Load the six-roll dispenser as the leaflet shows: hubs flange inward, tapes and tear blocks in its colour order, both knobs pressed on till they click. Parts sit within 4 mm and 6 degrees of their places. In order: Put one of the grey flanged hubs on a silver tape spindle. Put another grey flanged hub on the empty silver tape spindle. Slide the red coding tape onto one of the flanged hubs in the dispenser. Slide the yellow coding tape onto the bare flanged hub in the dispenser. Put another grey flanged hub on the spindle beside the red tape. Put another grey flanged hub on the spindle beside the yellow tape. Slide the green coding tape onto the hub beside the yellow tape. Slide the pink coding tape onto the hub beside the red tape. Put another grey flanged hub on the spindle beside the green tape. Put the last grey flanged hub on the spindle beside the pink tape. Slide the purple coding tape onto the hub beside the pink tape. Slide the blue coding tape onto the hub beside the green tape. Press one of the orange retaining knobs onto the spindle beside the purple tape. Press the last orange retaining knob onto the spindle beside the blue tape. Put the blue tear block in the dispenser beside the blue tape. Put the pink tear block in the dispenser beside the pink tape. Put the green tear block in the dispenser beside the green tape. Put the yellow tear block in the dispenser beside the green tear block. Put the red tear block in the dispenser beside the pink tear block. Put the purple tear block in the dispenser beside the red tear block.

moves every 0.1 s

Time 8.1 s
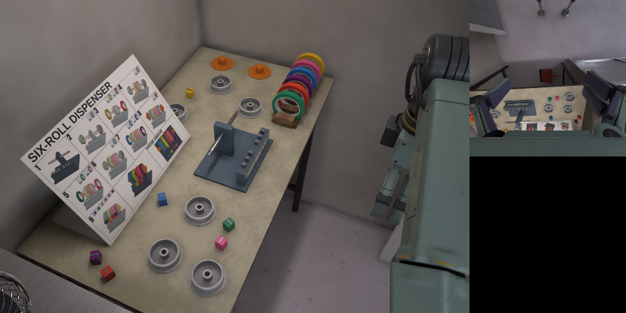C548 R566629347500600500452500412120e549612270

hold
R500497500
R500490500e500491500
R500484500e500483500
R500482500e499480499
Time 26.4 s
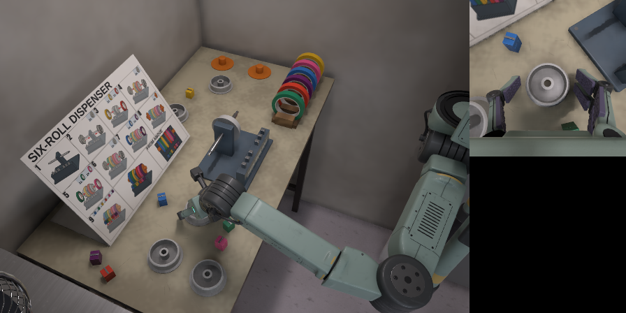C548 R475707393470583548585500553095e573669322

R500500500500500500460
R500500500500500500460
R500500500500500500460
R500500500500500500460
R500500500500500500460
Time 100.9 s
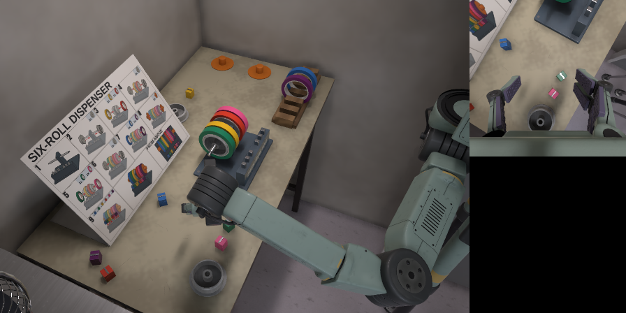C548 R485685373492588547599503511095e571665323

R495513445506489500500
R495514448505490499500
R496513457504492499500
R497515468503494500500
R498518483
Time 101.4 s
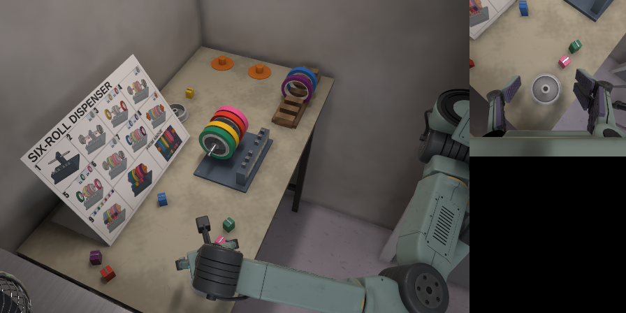C548 R483692348485583554596500527095e578670319

R499517494500498500500
R500509499500499500500
R500502500
hold
hold
hold
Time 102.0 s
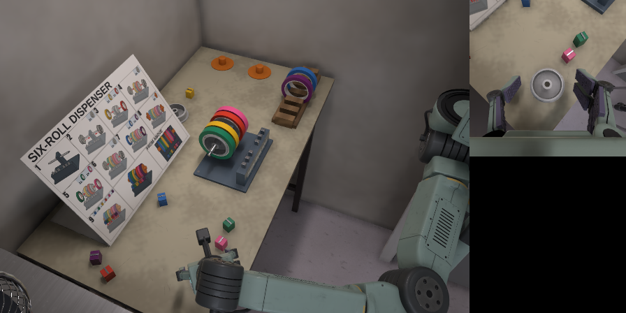C548 R483697347484583554596500528095e579672319

R500511501
R499523501
R499527501
R499522500499500500500
R500512500
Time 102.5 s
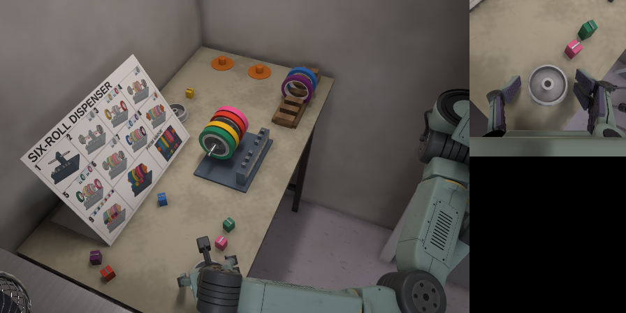C548 R482706347484583554596500528095e580677320

hold
hold
R500500500500500500460
R500500500500500500460
R500500500500500500460
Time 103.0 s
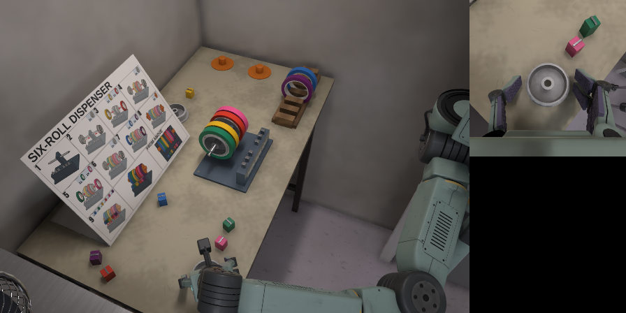C548 R483707347484583553596500528092e580678320

R500500500500500500460
R500500500500500500460
R500500500500500500460
R500500500500500500490
R500500500500500500490
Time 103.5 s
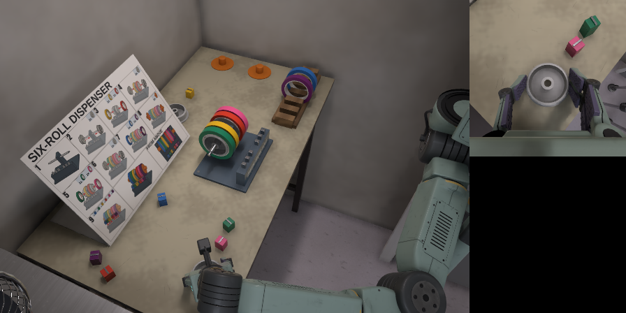C548 R483707347484583553596500528074e580678320

R500498500500500500490
R500487502501499499500
R499477504501498498500
R498477511503496495500
R496483519505494491500
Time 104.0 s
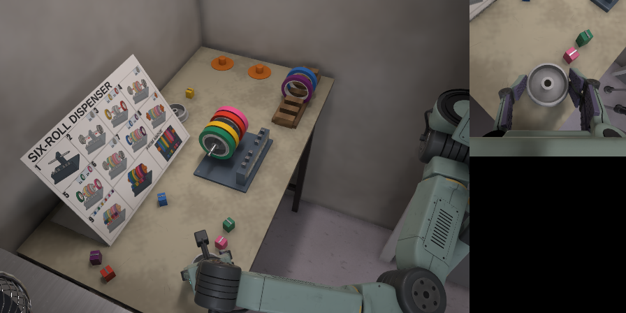C548 R482701348485583554595498530074e578674320

R495487526506492488500
R495487529507491486500
R495486531507490485500
R494486529507489485500
R495488528507489486500
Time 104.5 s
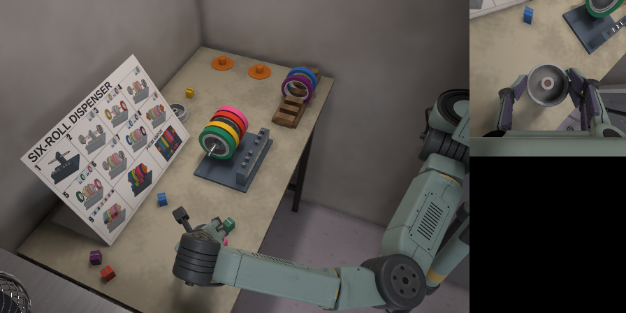C548 R479693364496578563584469545074e569670325

R495490526508489486500
R496491524508489485500
R497493521507490485500
R497495518507490485500
R498496516508490486500
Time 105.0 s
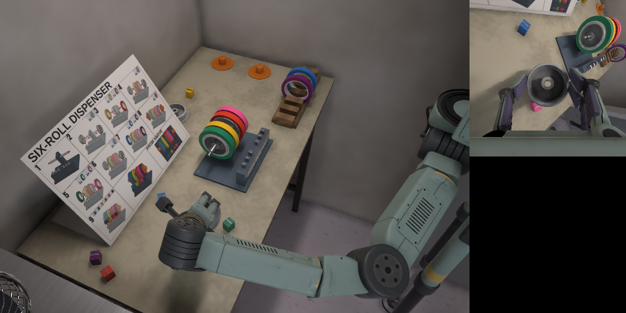C548 R477688376503569572562442553074e563669329

R498498513508489485500
R499500511507489485500
R499501510507489485500
R499501510507490485500
R499501509508490485500
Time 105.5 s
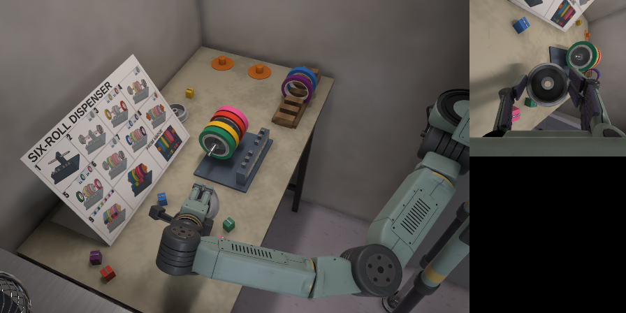C548 R477688382505558581532422554074e562672331

R499501510508490485500
R500501512507489485500
R500501514507489486500
R499501516507490486500
R499501519508490485500
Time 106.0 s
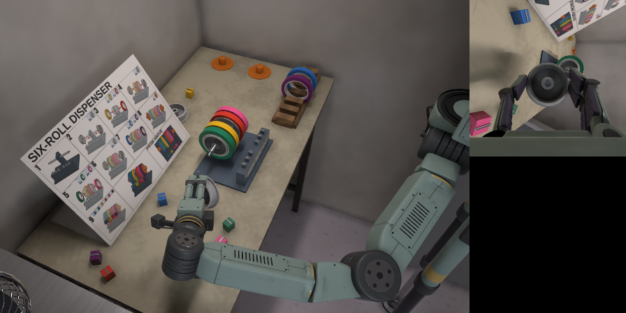C548 R476689389503545589499411545074e563678331

R499501523508490485500
R500501526507489486500
R500501529507489486500
R500501529508489486500
R500501527507490487500
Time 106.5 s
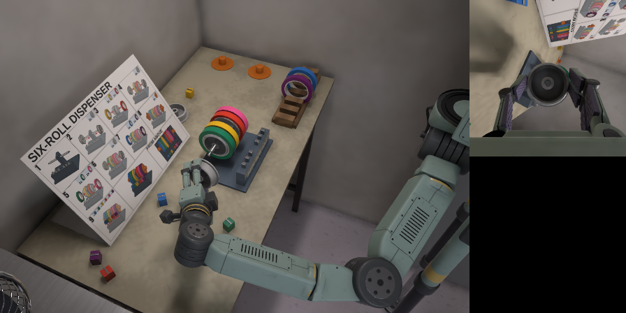C548 R476689402496534594470410532074e567686331

R501501525506492489500
R503502523504495493500
R506502521502497497500
R505501512501499499500
R502501504
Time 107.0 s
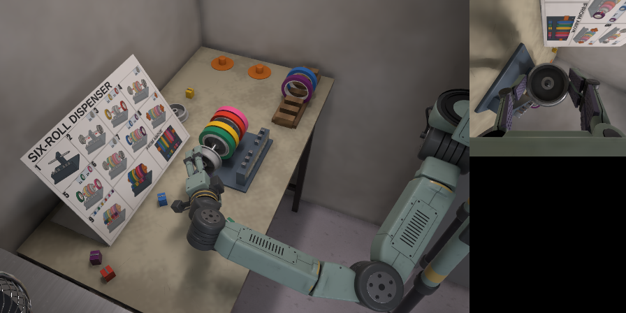C548 R478690414490528596455413521074e569690332

hold
R500500500
hold
R502500504
R504501508
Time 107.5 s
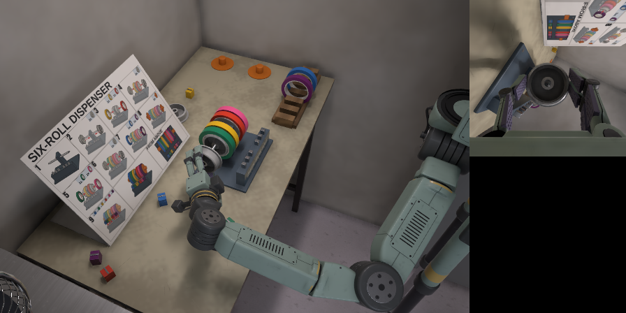C548 R478690415490528596455413520074e569690332

R505501510499500500500
R505500509
R505499510
R504500510
R503500506
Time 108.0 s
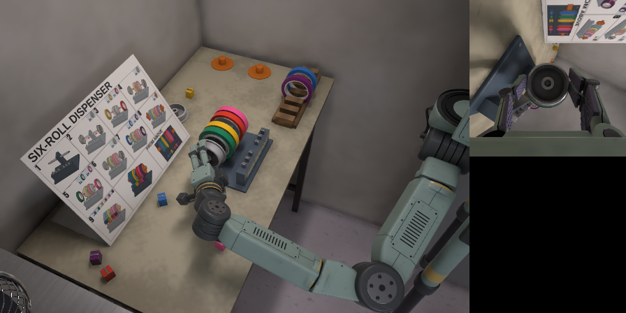C548 R480690420490529595455413521074e570691331

hold
hold
R500500500
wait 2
R502500506
R505500511
R506500512
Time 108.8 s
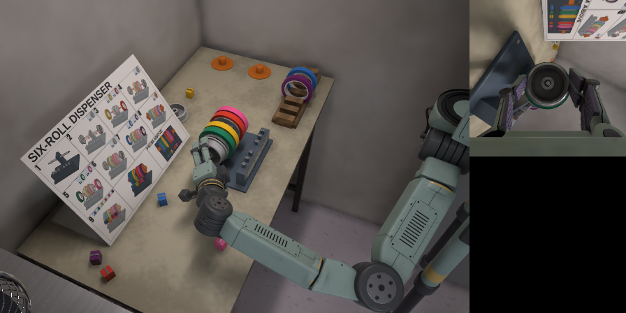C548 R482691423491528595455413521074e570691332

R504500508500500500516
hold
R501500502
hold
R500500500
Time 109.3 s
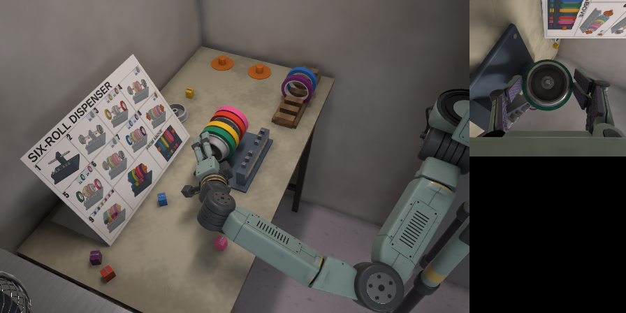C548 R483690425491528595455413521090e570692332

hold
hold
hold
R501495488
R501490477499499501500
R499484480496498502500
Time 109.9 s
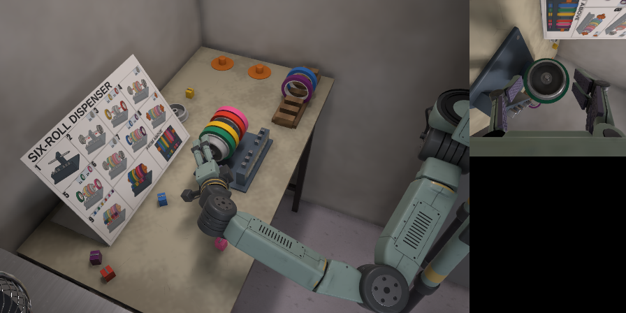C548 R483688419489529595455413522090e571691330

R496481493492499503500
R492475504487498504500
R489470509484497506500
R488467513483497507500
R487470517483496507500
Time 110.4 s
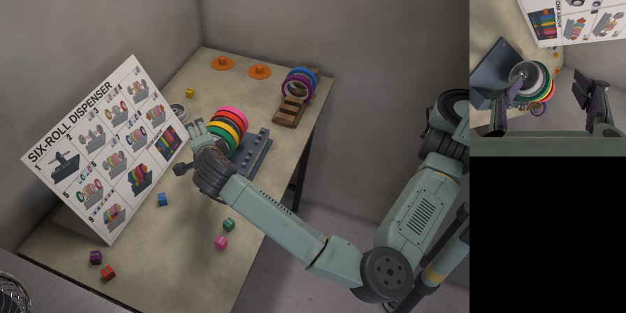C548 R478673423482551584462418542090e565670327

R487474522482496507500
R487479526482496507505
R487484533482497507500
R486489537482497507500
R486492541483497507500
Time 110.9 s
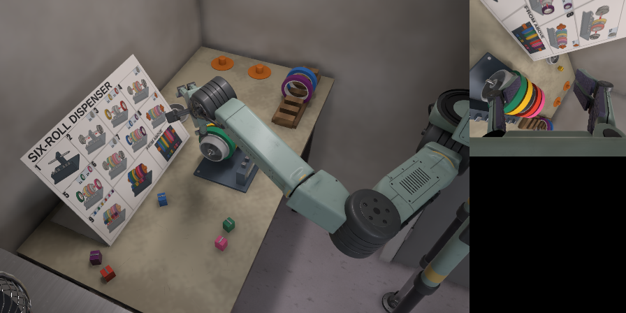C548 R472665437471571564468430563095e554642338

R486495543483496507500
R486496545483497507500
R486497545482497507500e478470555
R486497545482497507500e477483559
R486498543482497507500e478494561
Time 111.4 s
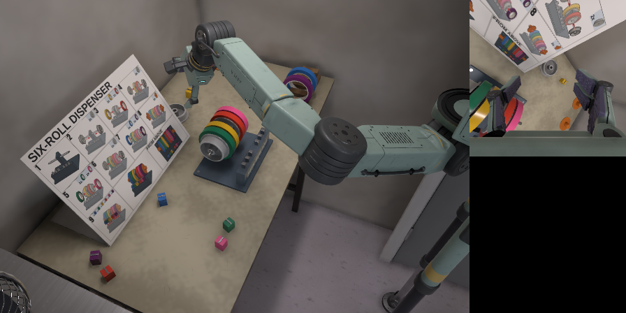C548 R463662462458584535471451583095e542625365

R486503542482497507500e481500564
R486510540482497508500e487499563
R486520534482497508500
R486527529482498508500
R487537524482498508500
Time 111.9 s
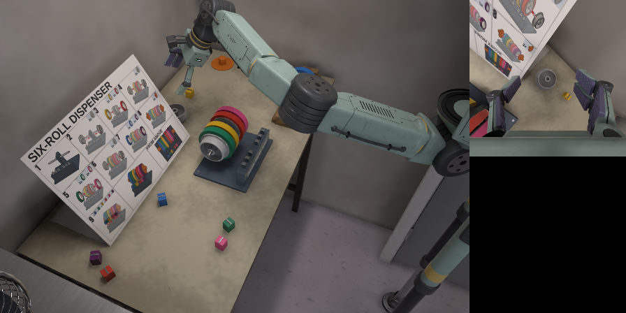C548 R456670481446584505472477593095e536625398

R487544520482498507500
R488547517482498507500
R489549516483499507500
R492544510488500505500
R496535504494500503500
